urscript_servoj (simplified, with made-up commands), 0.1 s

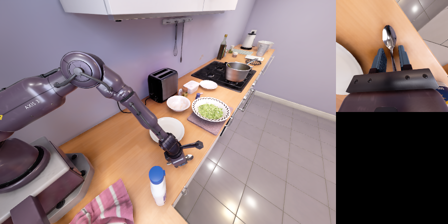R joints 29 63 -21 91 -108 -17 -63, 365 -351 920, 27 -23 -93, -64 -77 0, 32. Camera 138 -433 1432, 60 42 -68, 57 -82 0
servoj([0.5096, 1.0923, -0.3595, 1.5942, -1.8917, -0.3046, -1.1050])
rq_move(169)

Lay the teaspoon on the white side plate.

rq_move(255)
